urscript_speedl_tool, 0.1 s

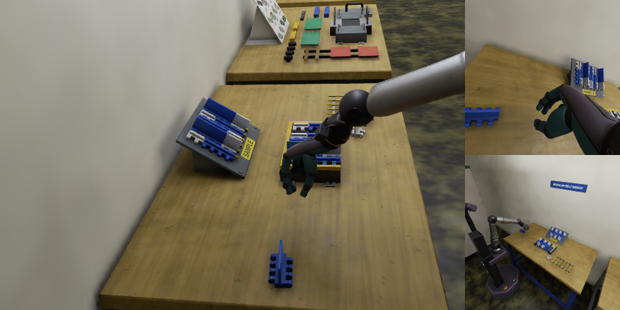R 99 637 1064, -11 98 -14, -82 -1 58, 16, tips 15 31 125, 24 63 126, 7 62 125, -10 40 66, -21 39 60. Base. Camera 766, -3 45 89, 100 8 0

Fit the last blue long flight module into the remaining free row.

speedl(in_tool([0.185, -0.019, 0.053, 0.11, -0.03, -0.67]), a=5)
rq_move(212)
set_thumb([0.000, 0.000, 0.000])
set_index([0.000, 0.000, 0.000])
set_middle([0.000, 0.000, 0.000])
set_ring([0.000, 0.000, 0.000])
set_little([0.000, 0.000, 0.000])
set_base([0.000, 0.000, 0.00])
